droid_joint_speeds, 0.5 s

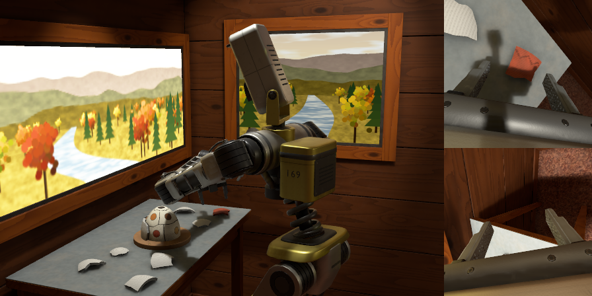R joints 38 68 -36 105 -121 67 -88, 521 -379 127, 57 1 -82, -73 -46 -51, 83. L joints 62 -1 -75 83 -127 71 38, 440 -168 74, 22 -44 -87, -66 -72 20, 85. Torso joints 354. Base. Camera -762 1296 631, 61 -77 -18, -79 -62 -1

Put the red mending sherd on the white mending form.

[0.00, 0.00, 0.00, 0.00, 0.00, 0.00, 0.00, 0.24, 0.01, -0.05, -0.20, 0.11, -0.32, -0.15, -0.08, 0.23, 0.000, 0.000, 0.000, 0.000]
